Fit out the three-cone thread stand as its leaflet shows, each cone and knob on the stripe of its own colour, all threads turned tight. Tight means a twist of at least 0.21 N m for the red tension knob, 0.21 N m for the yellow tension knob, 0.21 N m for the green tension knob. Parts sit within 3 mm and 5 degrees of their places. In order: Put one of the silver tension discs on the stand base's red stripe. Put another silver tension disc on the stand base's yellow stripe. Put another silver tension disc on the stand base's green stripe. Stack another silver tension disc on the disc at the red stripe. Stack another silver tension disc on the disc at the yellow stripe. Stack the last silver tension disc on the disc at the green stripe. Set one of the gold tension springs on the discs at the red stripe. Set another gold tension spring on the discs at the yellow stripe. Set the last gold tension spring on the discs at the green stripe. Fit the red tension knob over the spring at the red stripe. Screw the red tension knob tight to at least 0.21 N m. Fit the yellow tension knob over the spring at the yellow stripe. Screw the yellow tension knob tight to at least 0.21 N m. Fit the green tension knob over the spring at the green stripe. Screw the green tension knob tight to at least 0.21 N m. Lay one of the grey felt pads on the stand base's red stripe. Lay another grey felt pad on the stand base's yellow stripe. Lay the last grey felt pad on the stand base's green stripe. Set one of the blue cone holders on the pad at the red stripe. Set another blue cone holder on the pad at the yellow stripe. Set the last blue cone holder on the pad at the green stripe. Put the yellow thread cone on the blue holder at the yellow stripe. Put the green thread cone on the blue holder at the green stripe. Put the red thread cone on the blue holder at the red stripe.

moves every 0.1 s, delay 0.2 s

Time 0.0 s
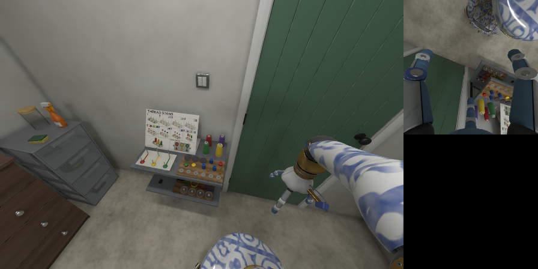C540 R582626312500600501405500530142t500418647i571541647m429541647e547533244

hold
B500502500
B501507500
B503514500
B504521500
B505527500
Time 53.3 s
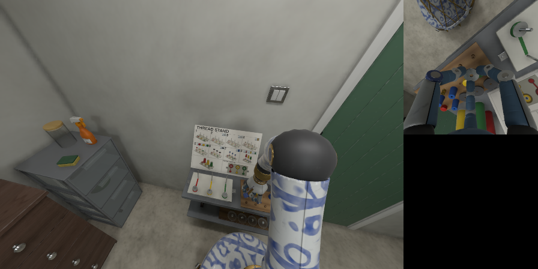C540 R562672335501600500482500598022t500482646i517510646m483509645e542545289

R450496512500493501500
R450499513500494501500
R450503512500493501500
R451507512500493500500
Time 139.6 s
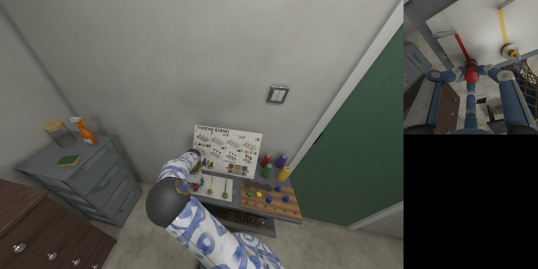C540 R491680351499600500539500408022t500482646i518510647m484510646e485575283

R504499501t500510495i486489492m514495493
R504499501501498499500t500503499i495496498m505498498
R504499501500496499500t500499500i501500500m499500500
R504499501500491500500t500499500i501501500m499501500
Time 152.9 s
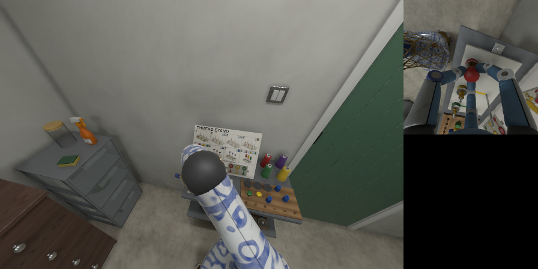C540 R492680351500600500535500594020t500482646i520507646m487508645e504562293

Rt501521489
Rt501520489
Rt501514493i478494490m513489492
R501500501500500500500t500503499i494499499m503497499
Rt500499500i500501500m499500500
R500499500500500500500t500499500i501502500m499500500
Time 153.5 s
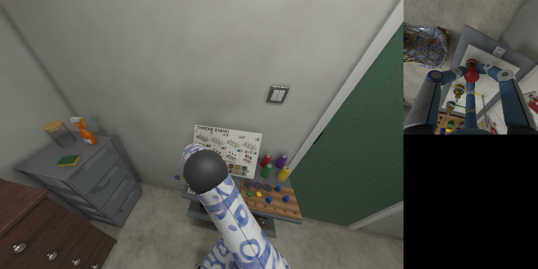C540 R492680351500600500530500595021t500482646i520508646m486508646e504562293

R500497500t500499499m498501499
R501491500t500499499i501502499m498501499
R505485500500500500500t500495499i503504499m494503500
R517483499t500495500i503504500m494503501
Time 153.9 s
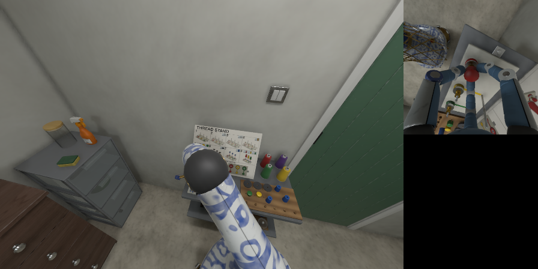C540 R493679351500600500530500595026t500479647i522509647m484509646e505561292

R531485498500499500500i501504500m495503501
R542491497t500499500i499501500
R548497496499499500500i498500500
R550500495499498500500
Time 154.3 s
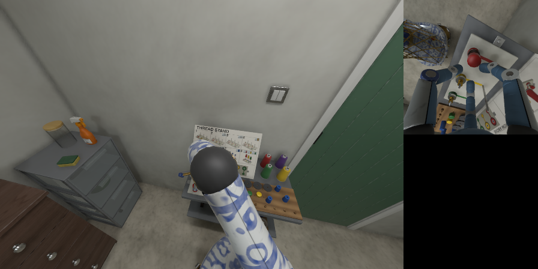C540 R502673351500600500529500596036t500474646i525513647m479512646e512555291

R550501495
R550501494500499499500i499500500e519494503
R550501494500498499500e519495503
R550501495
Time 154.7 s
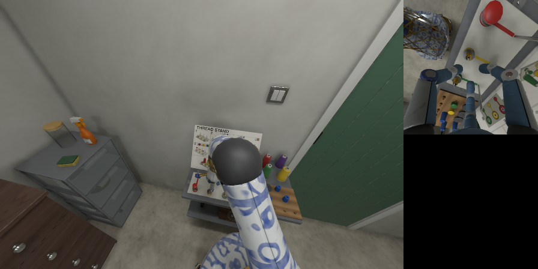C540 R524673349499600500527500596036t500474646i523513647m478512646e522552292

R550502496500499500500
R550503496500499500500
R549503495
R549504496500499499500
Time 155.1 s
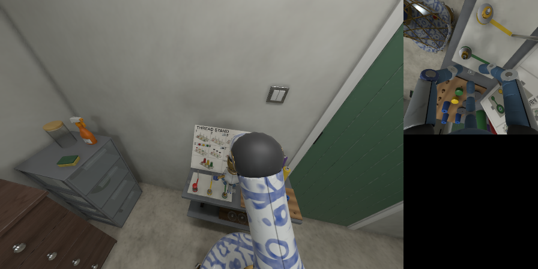C540 R546674346499600500525500597035t500474646i523513646m478512646e533550295

R550504496500498499500
R550505496
R548505496500499500500
R543505496500499500500e521506508
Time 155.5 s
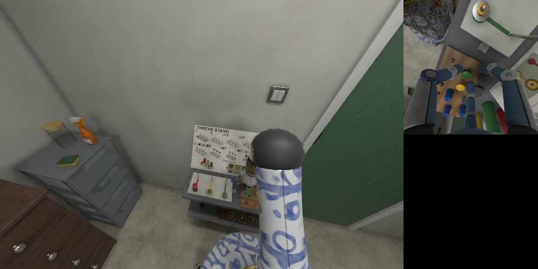C540 R568676344500600500523500597035t500474646i523513646m478512646e545552298

R535505496
R520506498
R508506499
R502503500
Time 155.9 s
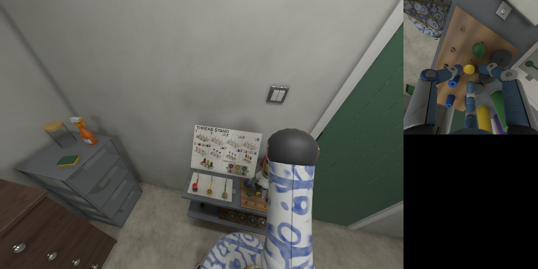C540 R585678343500600500522500598035t500474646i523513646m478512646e553554301

hold
hold
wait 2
R499505500
R498511500
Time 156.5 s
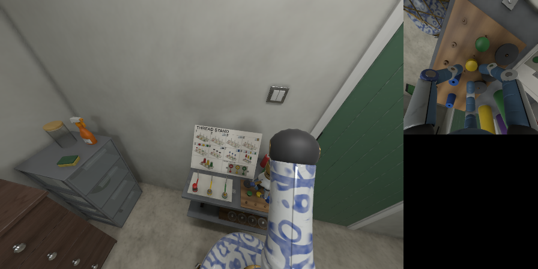C540 R586680343500600500522500598035t500474646i523513646m478512646e553555302

R498517500
R499519500
R499514500
R500508500
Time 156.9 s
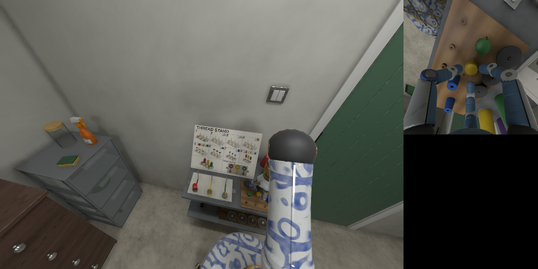C540 R585685343500600500522500598035t500474646i523513646m478512646e554558305

R500504500
hold
R500500500
hold
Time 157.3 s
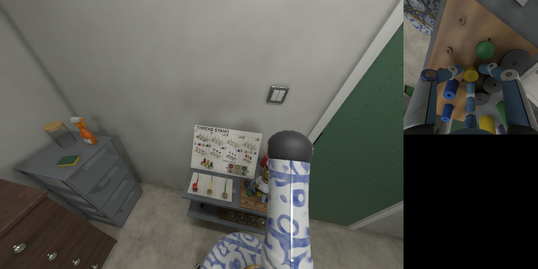C540 R585689343500600500522500598035t500474646i523513646m478512646e555560307

Rt500502500i498499500m502499500
Rt500504500i496498500m504498500
Ri496498500
Rt500504500i496498500m504498500
Rt500504500i496498500m504498500
Ri496497500m504498500
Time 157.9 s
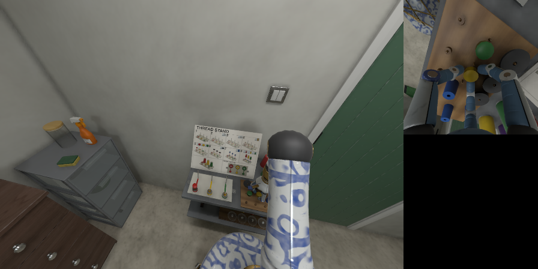C540 R585689343500600500522500598028t500478646i519511647m481511646e555560307

Rt500502499i496498498m503498498
Rt500507496i489494494m510494494
Rt500513494i483490490m517490490
Rt500514494i482490490m518490490
R500499500m517491491
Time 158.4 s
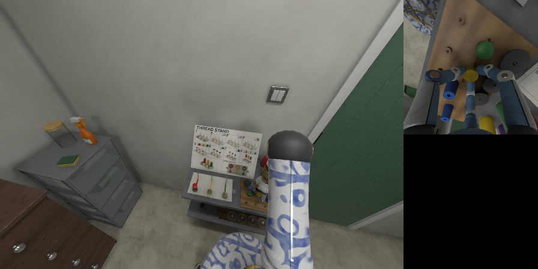C540 R585689343500600500522500598023t500480646i517510646m483509646e555560307

R500494500m517492491
R499487500500499500500i483489490
R494479500500496500500
R489473500500491500500
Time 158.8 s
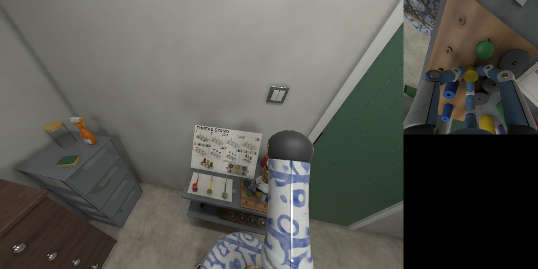C540 R585687343500600500522500598022t500481646i517510646m484508645e554558305

R483472500500487500500
R478474501500484500500
R475477502499482500500
R473479502499481500500
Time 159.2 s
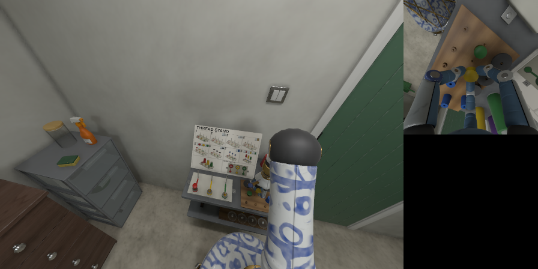C540 R579676343500600500507499600022t500481646i517510646m484509645e550551297

R471481501500481500500
R470483501500482501500
R469486502500482501500
R468491502500482500500
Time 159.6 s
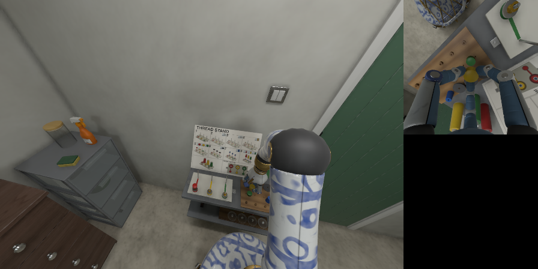C540 R567667344501600500479500598022t500481646i517510646m484509645e545546290

R466495502499482500500
R466498502499482500500
R466502502500482501500e488501499
R466504502500482501500
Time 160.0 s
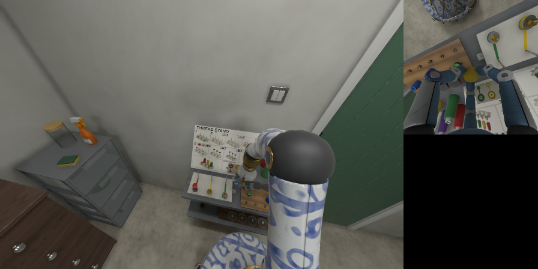C540 R553663345501600500453501588022t500481646i517510646m484509645e541544287

R466506502500482501500
R467508502500482501500
R467509501500482500500
R467509502500482500500
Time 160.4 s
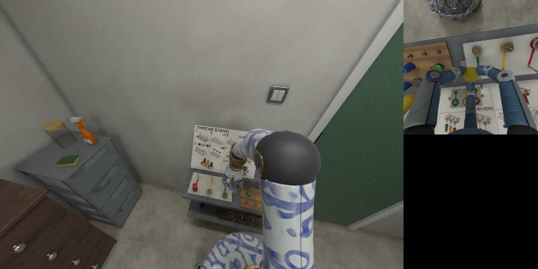C540 R538665345500600500431500572022t500481646i517510646m484509645e536546288

R467510502500482501500
R468511502500482501500t500513494m517493491
R470512501500485500500
R472512501501488500500
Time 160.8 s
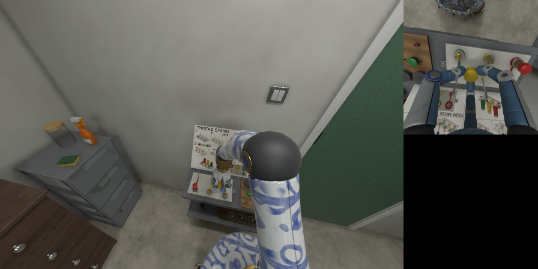C540 R523670346500600500414500551022t500481646i517510646m484509645e531549292

R482511501
R492508500500498501500
hold
hold
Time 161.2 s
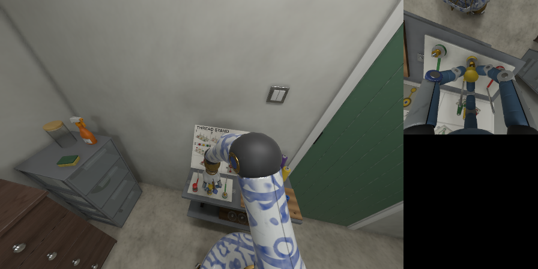C540 R514675347501600500408501538022t500481646i517510646m484509645e528552295

hold
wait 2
R501501501
R501502501
R501502501
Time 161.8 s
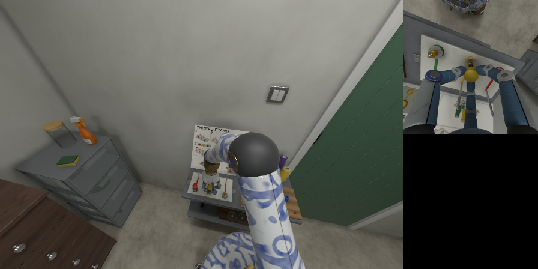C540 R513675347500600500407500538022t500481646i517510646m484509645e528552295

R501503500
R501503500
R500503500
R500503500
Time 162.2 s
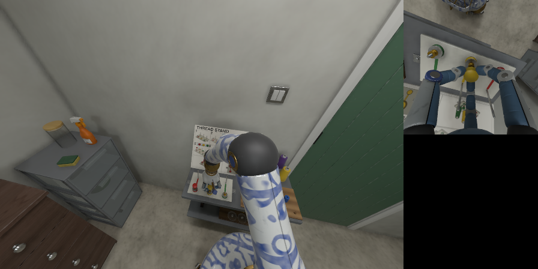C540 R514676347500600500407500538022t500481646i517510646m484509645e528552296

R500504500
R500504500
R500503500
R500502500
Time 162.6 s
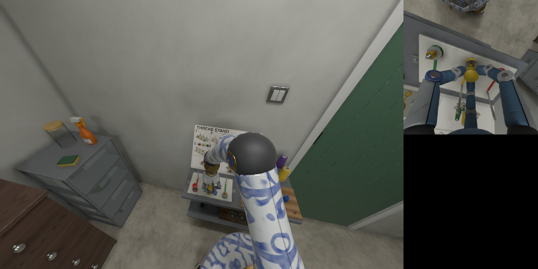C540 R514678347500600500407500538022t500481646i517510646m484509645e528553297

R500502500
R500502500
R500503500
hold
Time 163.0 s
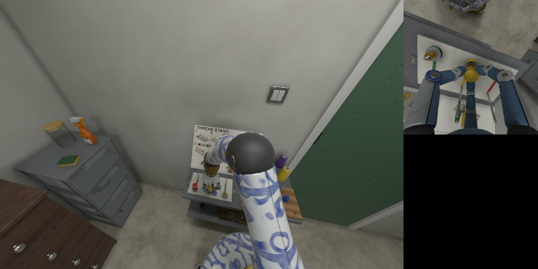C540 R514679347500600500407500538022t500481645i517510646m484509645e527554297

R500500500
hold
hold
Ri482490490m516493493
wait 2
R500500500500523499500
R500500500500546499500
R500501500501554500500
R500501500501554500500
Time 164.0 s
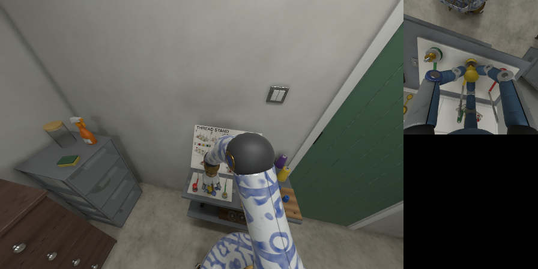C540 R514679347501600500419501558022t500481645i517510646m485510646e525554296

R500500501500555499500
R500500501500555499500
R500501501501555499500
R500501501501555500500e480505494
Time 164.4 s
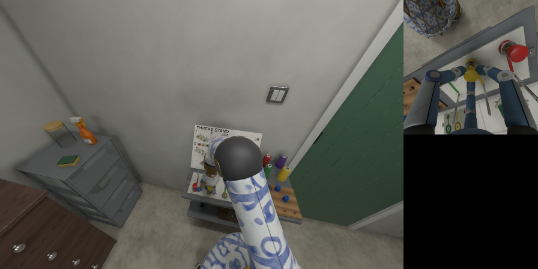C540 R514679347500600500487500599022t500481646i518509646m485509646e518555294

R501500501501555500500
R501500502500555499500
R501500502500554499500i481491490m515492492
R501500502501554499500
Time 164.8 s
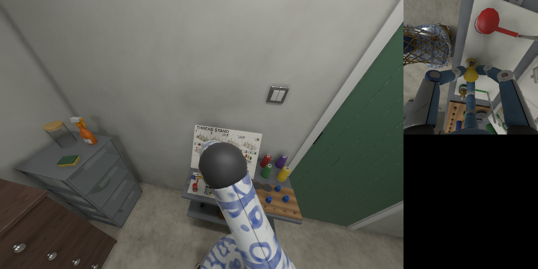C540 R514679347500600500564500577022t500481646i517509646m485509646e510557292

R501500502501555499500
R501500502501555499500
R502500502501555499500t500514493m517494491e480511494
R502500502501555499500
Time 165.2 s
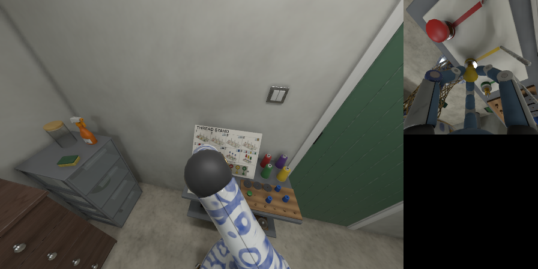C540 R513679347500600500600500506022t500480646i516510646m483508646e503560289

R502500502501555499500
R502500502501555499500
R503500501501555499500i485489491m519494491
R503500501501551499500e484514495
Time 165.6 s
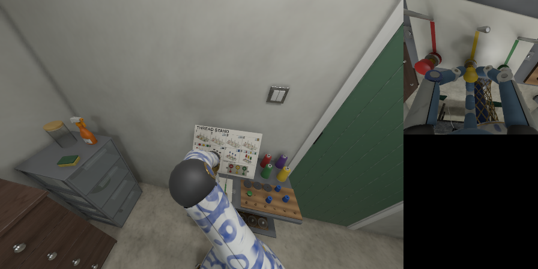C540 R513679347500600500573500431022t500481645i515511646m483508646e495565287

R503500501500532500500
R503500501500512500500
hold
hold
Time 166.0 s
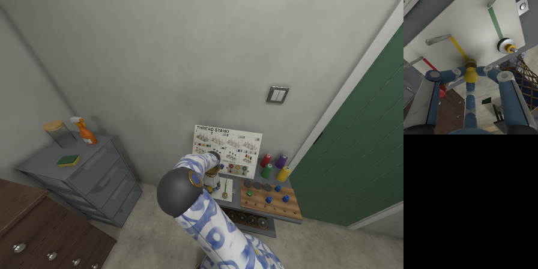C540 R513679347500600500522500402022t500482645i516511646m483509646e491569285

R503500501500499499500t500509496i488491493m515494493
R503500500500498499500t500503499i496497498m505498498
R503500500500496500500t500499500i501500500m499500500
R503500500500491500500t500499500i501501500m499501500
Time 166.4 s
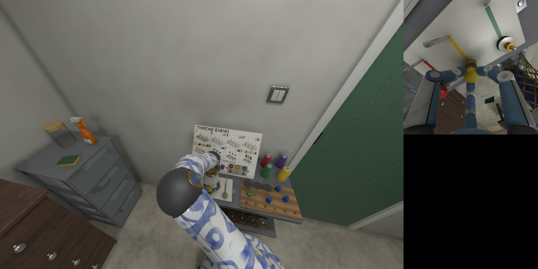C540 R513679347500600500522500402023t500481645i516511646m483509646e491569285

R502501500500474500500t500498500i502501500m499501500
R502501500500456500500t500498500i502501500m500502500
R502500500499448500500t500498500i502501500e514490505
R500500500499446500500t500499500m501502499
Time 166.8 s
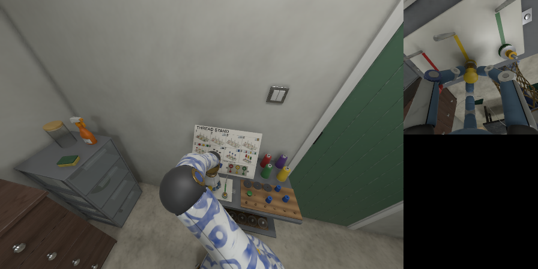C540 R514679347500600500555500417028t500479646i518512646m479510647e494566286

R499500499500446500500i501500500
R500499499500447501500m500500499
R501499500499448501500
R500500500499447500500t500501499e515492506
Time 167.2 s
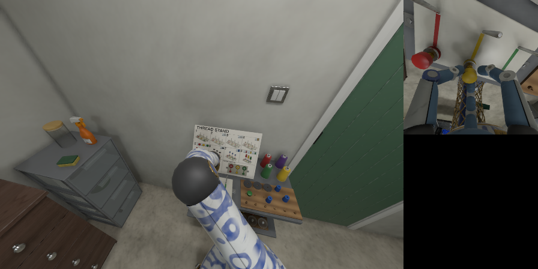C540 R514679347500600500598500482030t500477646i519513646m480512646e501561289

R500500499500447500500
R500500499500447501500t500502499
R501500500499447501500
R500499500499447501500e515495505
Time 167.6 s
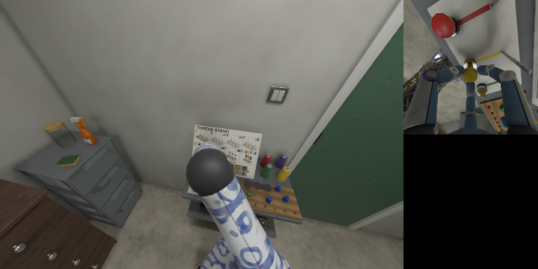C540 R514679347501600500582499558030t500478645i519512646m479512646e508558291

R500499500500447501500
R500500500500448501500
R501500500499448500500i501501500
R500500500499447500500
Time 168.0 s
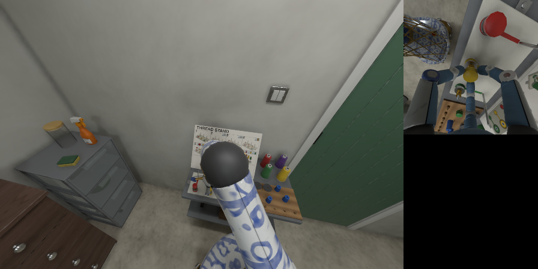C540 R514679347500600500516500599029t500478645i519512646m479512646e516555293

R500500500500447501500i501500500
R500499500500447501500t500499501m499501501
R500499500500447500500t500498501i501500500
R500500500499447500500t500497501i502500500
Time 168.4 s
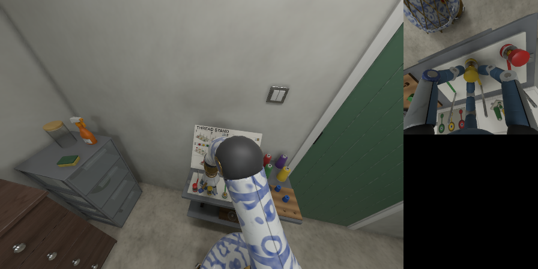C540 R514679347500600500441500580030t500478645i520513646m479512646e523554296

R500500500499448501500e513500505
R500500500500448501500
R499500499500447501500
R500500499500447500500t500499501
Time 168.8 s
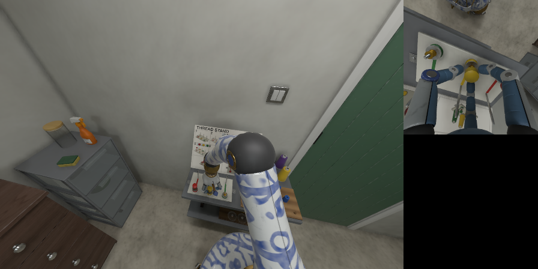C540 R514679347500600500401500514034t500476646i522513646m478512647e529554298

R500500500500447500500
R499499500499447501500
R500499500499448501500
R501500500500448501500
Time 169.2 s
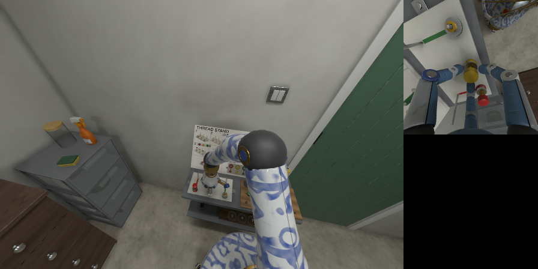C540 R514679347500600500421500439034t500475647i522513646m478512647e537554300

R500500499500447501500e513502504
R500500500500451500500
R500500500500470500500
R500500500500489501500
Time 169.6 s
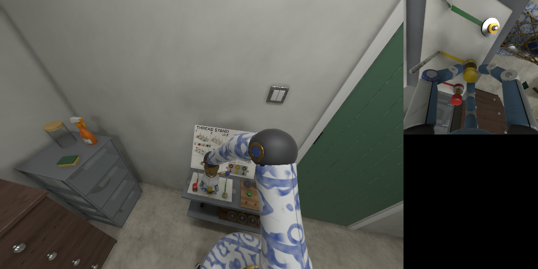C540 R514679347501600500486500401034t500475647i522513646m478512647e543555302

hold
hold
R500500500500502500500t500504500i498499501m503498500
R500500500500503500500t500506500i497498501m505497500
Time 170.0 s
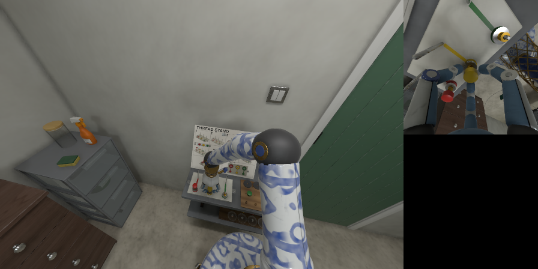C540 R514679347500600500496500400034t500475647i522513646m478512647e544555303

R500499500500505500500t500506500i496497500
R500499500500511500500t500506500i495497500m505497500
R500500500500527499500t500501500i495497500m501499500
R500500500500543499500t500503499i498499499m502498499
